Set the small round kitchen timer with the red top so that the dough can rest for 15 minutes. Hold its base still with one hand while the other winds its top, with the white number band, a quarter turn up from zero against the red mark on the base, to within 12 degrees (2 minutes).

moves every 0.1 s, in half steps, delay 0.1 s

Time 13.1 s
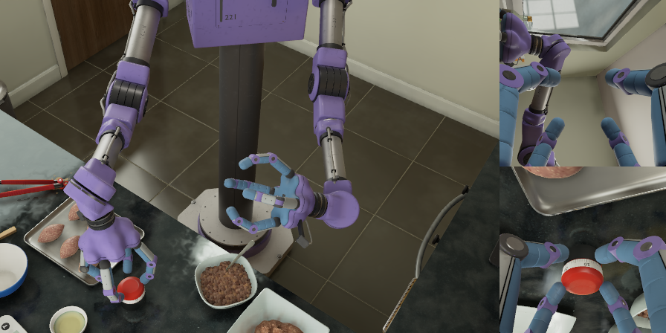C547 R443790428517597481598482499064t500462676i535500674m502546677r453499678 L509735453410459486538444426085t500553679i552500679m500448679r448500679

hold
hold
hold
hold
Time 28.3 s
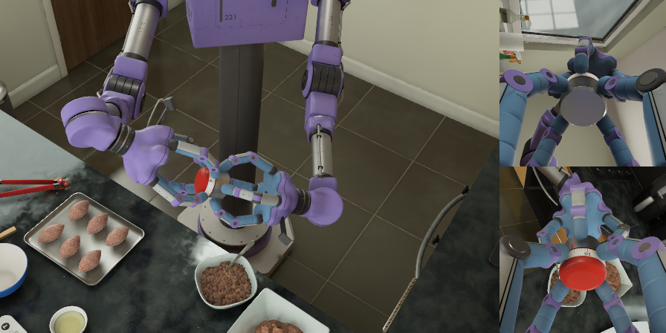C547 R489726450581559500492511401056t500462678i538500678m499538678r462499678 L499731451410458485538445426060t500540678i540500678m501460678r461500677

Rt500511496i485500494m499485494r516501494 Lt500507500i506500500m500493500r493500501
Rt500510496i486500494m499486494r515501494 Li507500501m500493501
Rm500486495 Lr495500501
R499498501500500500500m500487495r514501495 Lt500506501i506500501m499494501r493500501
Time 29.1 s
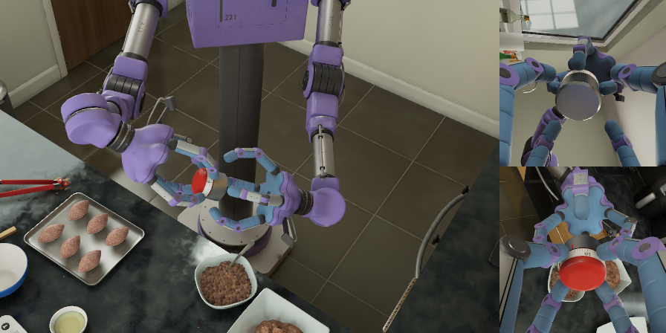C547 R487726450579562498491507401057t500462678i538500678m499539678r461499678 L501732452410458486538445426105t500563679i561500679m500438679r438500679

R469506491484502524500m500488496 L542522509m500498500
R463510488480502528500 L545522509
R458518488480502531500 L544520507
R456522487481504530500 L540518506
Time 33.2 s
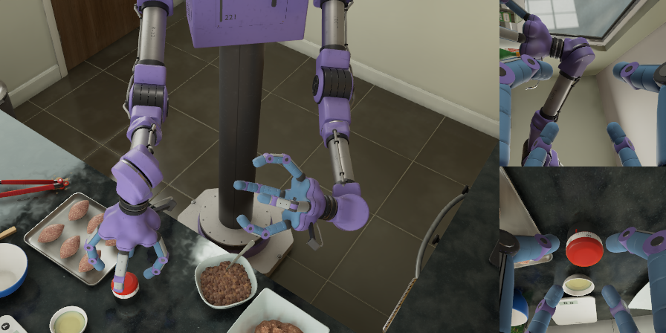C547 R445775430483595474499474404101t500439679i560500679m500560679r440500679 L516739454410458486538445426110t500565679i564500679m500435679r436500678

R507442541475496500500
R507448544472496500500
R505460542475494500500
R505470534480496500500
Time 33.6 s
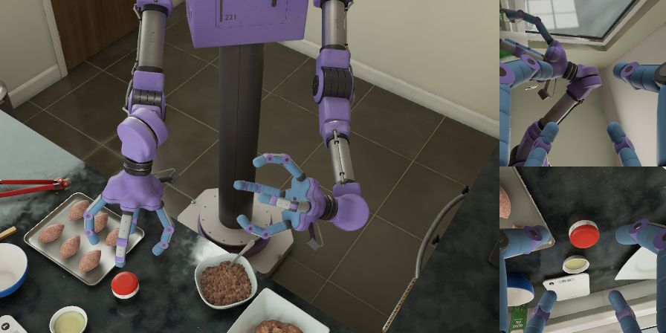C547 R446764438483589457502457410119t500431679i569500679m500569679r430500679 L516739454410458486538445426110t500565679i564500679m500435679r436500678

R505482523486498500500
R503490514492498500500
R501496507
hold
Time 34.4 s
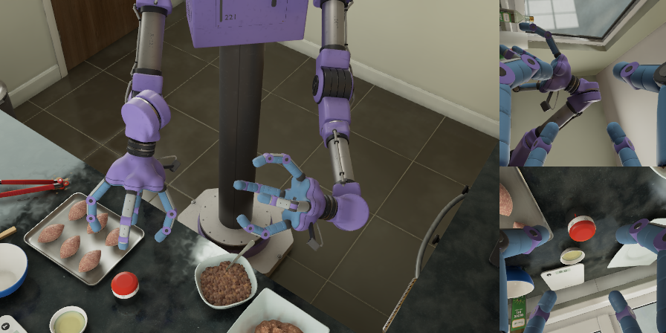C547 R447760442484584448504448415119t500430679i569500679m500570679r430500679 L516739454410458486538445426110t500565679i564500679m500435679r436500678

hold
hold
hold
hold
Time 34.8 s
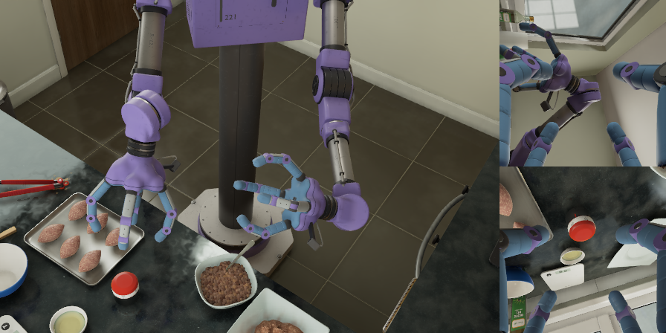C547 R447760442484584448504448415119t500430679i569500679m500570679r430500679 L516739454410458486538445426110t500565679i564500679m500435679r436500678

hold
hold
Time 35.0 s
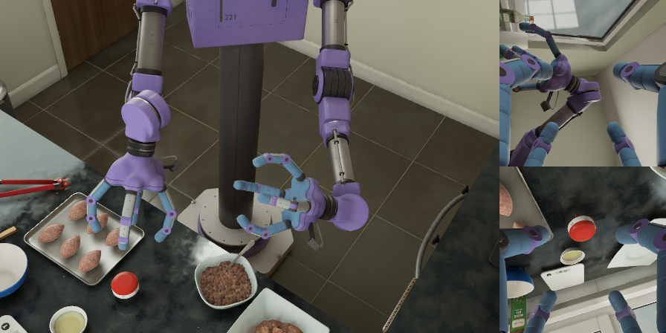C547 R447760442484584448504448415119t500430679i569500679m500570679r430500679 L516739454410458486538445426110t500565679i564500679m500435679r436500678

hold
hold
hold
hold
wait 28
done
